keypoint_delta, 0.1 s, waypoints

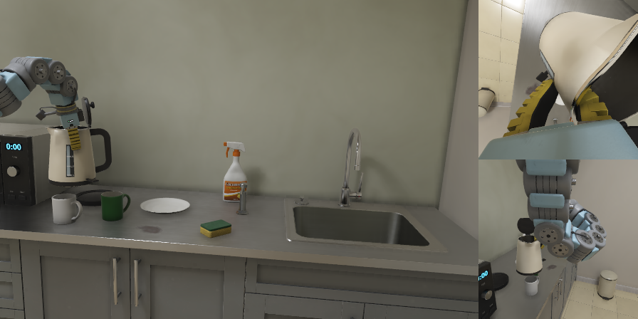R -567 237 1350, 7 96 26, -51 -19 84, 1. Base. Camera 1462, 1 19 98, 100 -4 0

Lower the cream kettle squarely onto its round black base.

R501497497498497510502498502 B496501499
